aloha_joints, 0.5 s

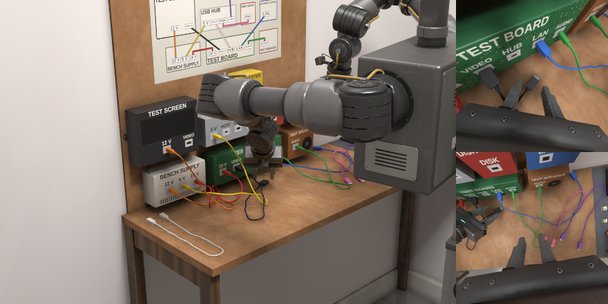R joints 123 37 -118 136 -69 -2 11, 449 -253 216, 26 -2 -97, -9 -100 0, 26. L joints 87 1 -115 84 -33 -17 -66, 573 -102 41, 33 -47 -82, -82 -58 0, 40. Torso joints 729. Base. Camera -489 1357 780, 60 -73 -35, -78 -63 -2
[1.514, 0.019, -2.014, 1.467, -0.574, -0.290, -1.157, 0.36, 2.141, 0.642, -2.054, 2.370, -1.211, -0.031, 0.184, 0.23, 0.729, 0.000, 0.000, 0.000]

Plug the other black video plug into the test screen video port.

[1.471, -0.023, -2.030, 1.363, -0.542, -0.255, -1.209, 0.36, 2.141, 0.642, -2.054, 2.369, -1.211, -0.031, 0.183, 0.23, 0.729, 0.000, 0.000, 0.000]
